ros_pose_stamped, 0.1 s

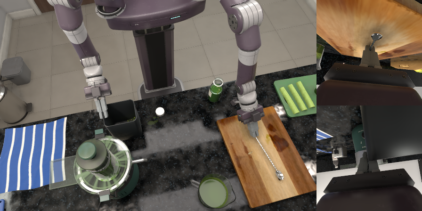R 476 -298 182, 82 0 -58, 0 100 -1, 7. L 636 305 38, 66 13 -74, -19 98 0, 3. Camera 910 -104 1006, -46 3 -89, 19 98 -7
right_pose: {position: {x: 0.4763, y: -0.2985, z: 0.1823}, orientation: {x: -0.003, y: 0.887, z: -0.002, w: 0.461}}
right_gripper: {position: 0.0069}
left_pose: {position: {x: 0.6360, y: 0.3046, z: 0.0383}, orientation: {x: -0.091, y: 0.927, z: 0.035, w: 0.362}}
left_gripper: {position: 0.0031}

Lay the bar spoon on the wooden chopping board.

right_pose: {position: {x: 0.4763, y: -0.2978, z: 0.1824}, orientation: {x: -0.001, y: 0.888, z: 0.002, w: 0.460}}
right_gripper: {position: 0.0279}
left_pose: {position: {x: 0.6361, y: 0.3044, z: 0.0383}, orientation: {x: -0.091, y: 0.928, z: 0.035, w: 0.361}}
left_gripper: {position: 0.0161}
